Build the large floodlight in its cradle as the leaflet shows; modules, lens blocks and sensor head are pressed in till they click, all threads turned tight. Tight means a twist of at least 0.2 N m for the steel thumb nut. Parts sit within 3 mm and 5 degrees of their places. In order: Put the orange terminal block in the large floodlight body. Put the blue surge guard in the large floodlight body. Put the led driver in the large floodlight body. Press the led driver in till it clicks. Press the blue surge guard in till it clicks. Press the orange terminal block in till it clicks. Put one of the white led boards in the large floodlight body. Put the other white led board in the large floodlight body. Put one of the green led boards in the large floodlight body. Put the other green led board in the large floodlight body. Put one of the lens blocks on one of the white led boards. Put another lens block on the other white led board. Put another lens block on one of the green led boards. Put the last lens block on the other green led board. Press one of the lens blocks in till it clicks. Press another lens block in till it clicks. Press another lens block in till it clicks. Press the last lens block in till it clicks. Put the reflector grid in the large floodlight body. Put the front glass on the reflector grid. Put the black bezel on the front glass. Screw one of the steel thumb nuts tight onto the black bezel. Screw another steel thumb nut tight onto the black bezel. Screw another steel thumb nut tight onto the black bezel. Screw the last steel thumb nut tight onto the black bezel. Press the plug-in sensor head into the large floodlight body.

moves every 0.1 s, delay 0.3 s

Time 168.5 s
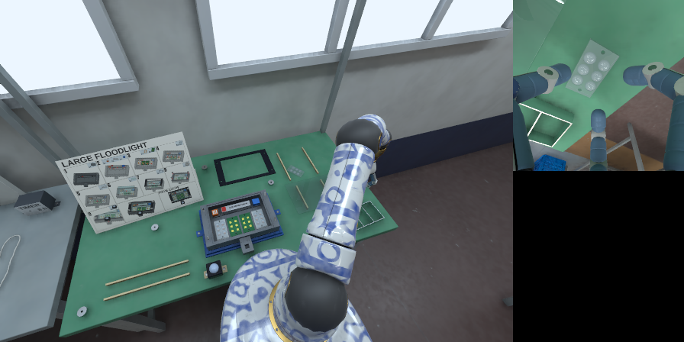C550 R606691393500600500590500543059t500460643i531518640m468518640e558584343

R500516500500500502500
R500511499
R500507499
hold
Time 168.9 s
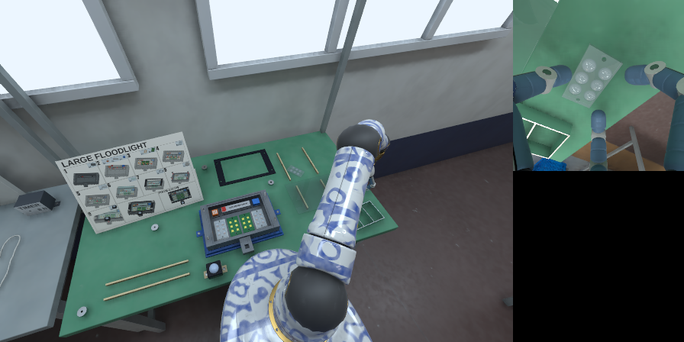C550 R606697393498600499590503543060t500462640i533519639m467519640e560590344

hold
R500503500t500502498i497498497m502499497
R500505500t500502499i497498499m503498499
Rt500505499i493496498m507496498
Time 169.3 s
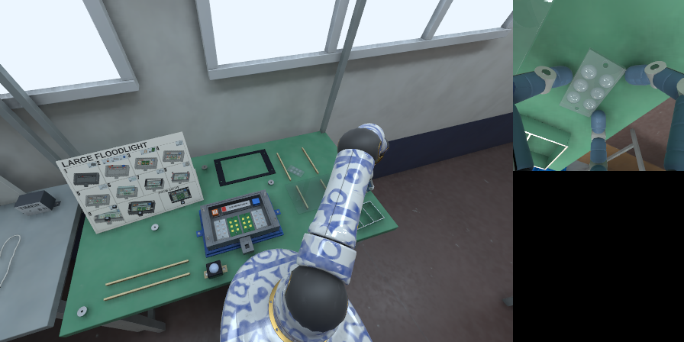C550 R606700393497600499590503543059t500463639i533519639m467519639e561592345

Rt500506499i493496498m507496498
hold
Rt500504499i497498499m503498499
Ri498498499m502498499
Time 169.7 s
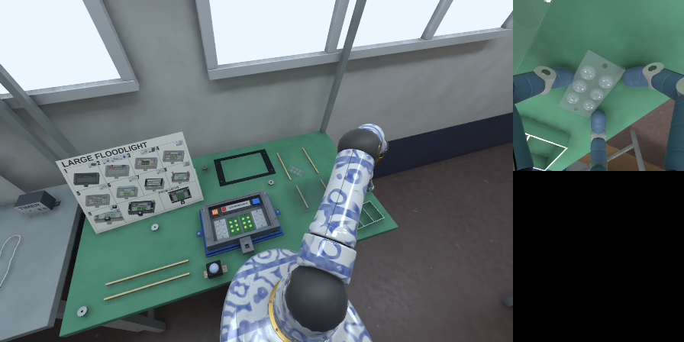C550 R606701393497600499590503543053t500464638i529517637m471517637e561592345

Rt500505498i498498498
R500504501m502498498
Rt500506498i498498498
hold
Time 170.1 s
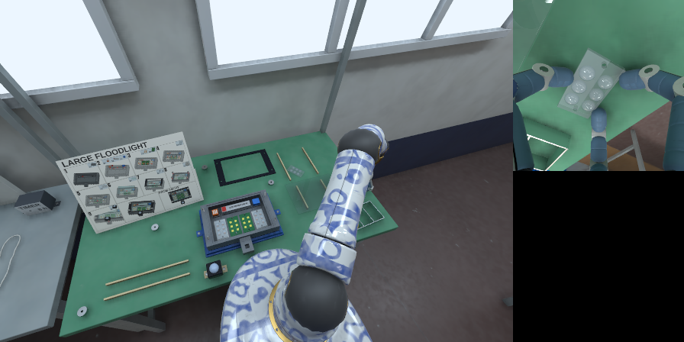C550 R606701393496600499590504543049t500464637i527516636m473516636e562592345

hold
R500495500
R499487499
R491477496500501500500t500505498
R480472492t500504498
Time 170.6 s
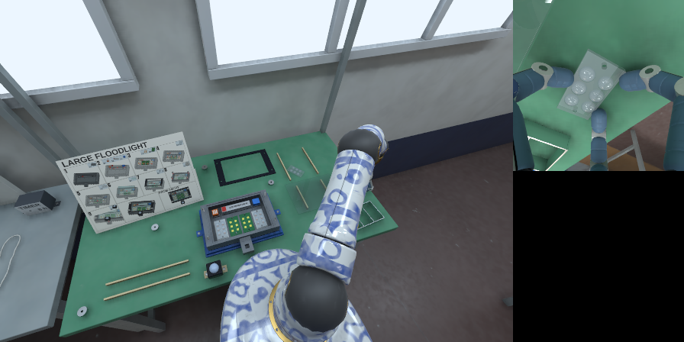C550 R606701393496600499590504543049t500465636i526516635m473516635e562593345

R466474487500501499500
R454478483500502499500
R447483480500502499500
R444486478499502499500
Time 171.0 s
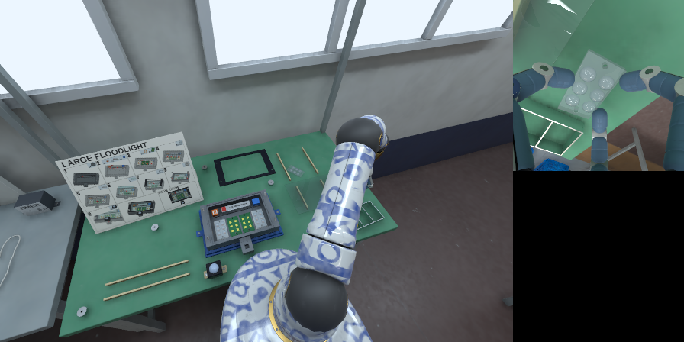C550 R600691390497600499590503543049t500465636i526517635m474517635e557583343

R442488477499502499500
R442489478500502499500
R442490478500503499500
R442490478500503499500
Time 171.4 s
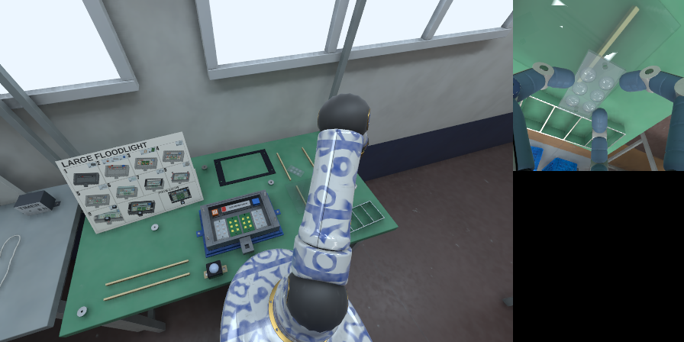C550 R577684381499600500592501540049t500465636i526517635m474517635e542566338

R442489478500502499500
R443489478499502500500
R443490478499503500500
R443490479500503499500
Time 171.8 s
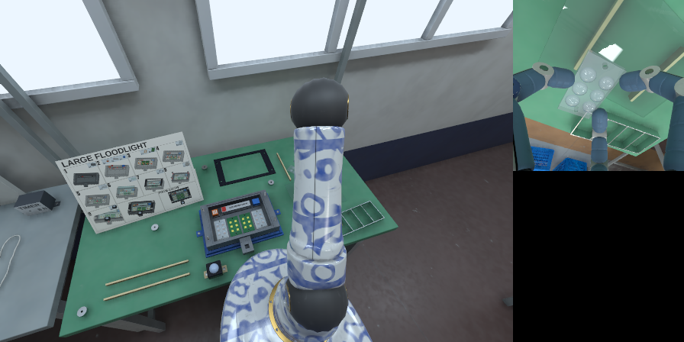C550 R552680371502600501593498537049t500465636i526517635m474517635e526554329

R442489479500502499500
R442489479500502499500
R442491478500502499500
R443495478500502500500
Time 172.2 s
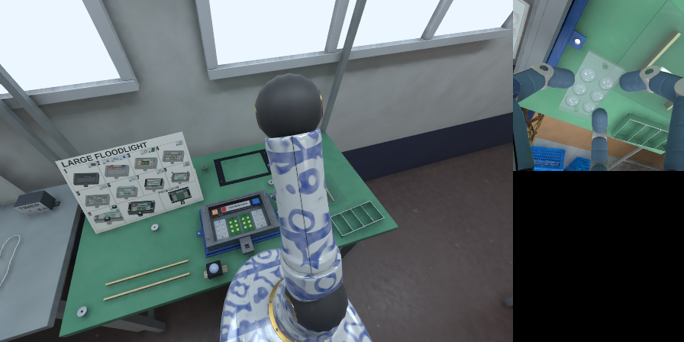C550 R527675361504600501594496533049t500465636i526517635m474517635e511546318

R447505480500502500500
R456516483
R470526489500501500500
R485530494
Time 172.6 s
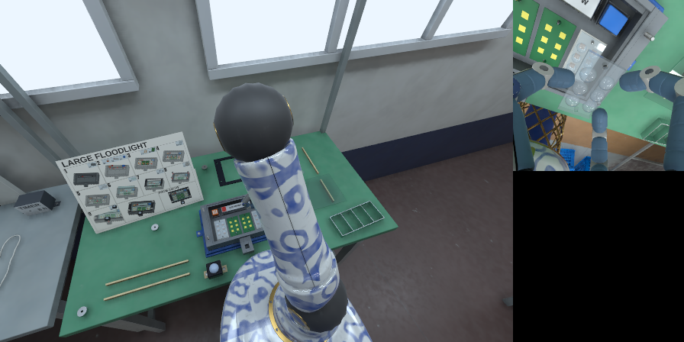C550 R503672352506600502595494530049t500465636i526517635m474517635e499543305

R495526498500500500500
R499519500
R500510500
hold
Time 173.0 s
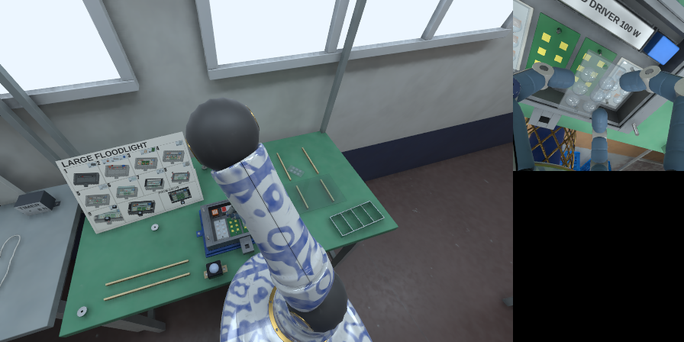C550 R492683347507600501595493529049t500465636i526517635m474517635e489548306

hold
hold
R500500499
R501502498501500499500
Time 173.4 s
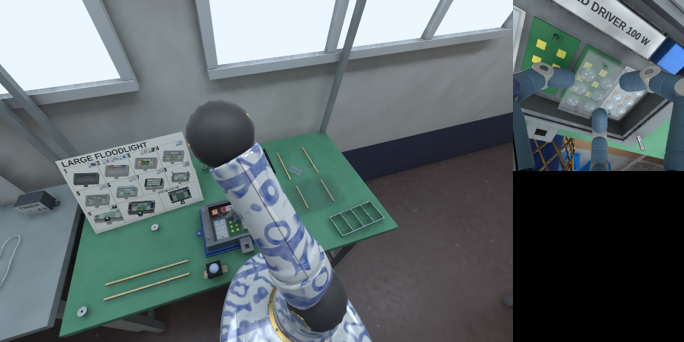C550 R491687347507600502595493529049t500465636i526517635m474517635e487552310

R502504498502500498500
R501505498501500498500
R501505499
R500505500
R500505500
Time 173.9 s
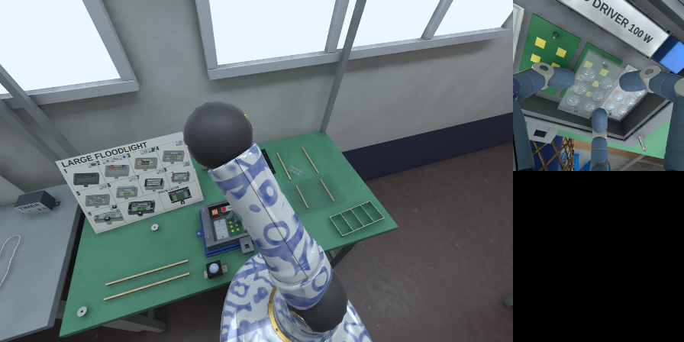C550 R492688347509600503595491529049t500465636i526517635m474517635e486552310

R500503500
hold
hold
hold
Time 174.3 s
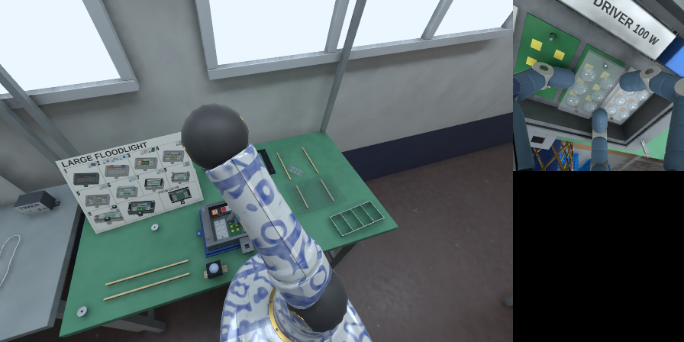C550 R492691346510600503595490529049t500465636i526517635m474517635e485554311

Rt500503499i500498499m500498499
Rt500501499i503500501m497500501
R500499500t500499501i505501502m496501502
R500498500m495501502
R500496500i504501501
R500493500i502500500
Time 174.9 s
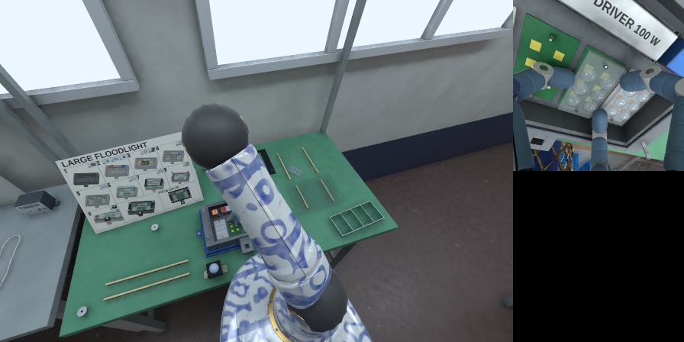C550 R492691346509600503595490529050t500465636i527517635m473517635e485554311

R500488500i501500500
R500485499
R500488500m501500500
R500494500
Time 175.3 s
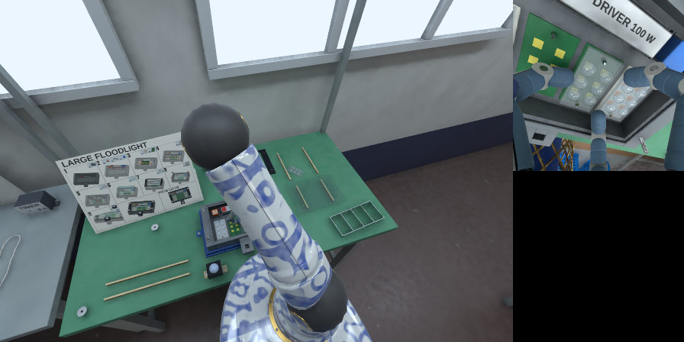C550 R492688346509600503595490529056t500465637i531518637m469518637e485553310

hold
hold
R500491500500499500500t500498502i501501502m498501502
R501481501
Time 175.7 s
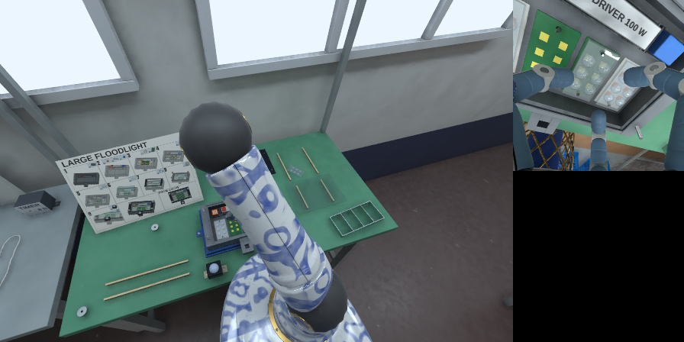C550 R492684346509600503595490529055t500465637i531518637m469518637e486550306

R505471505499497500500i501501502
R511467514499494500500m499500501
R523474528499492501500
R534486540499491501500
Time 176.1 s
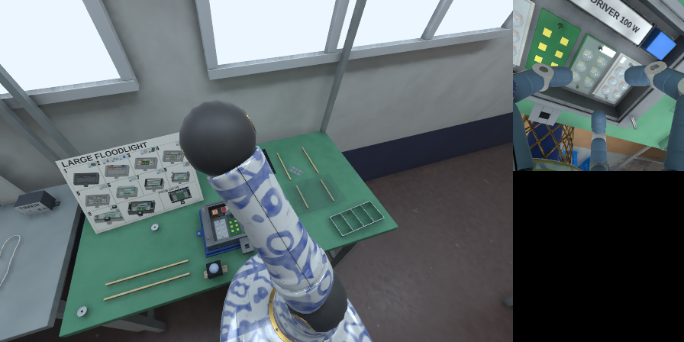C550 R492679347509600503595490530059t500463639i532519638m468519639e488547303

R539498548498489501500
R539507548498487501500
R539510548499486501500
R539511547500486501500
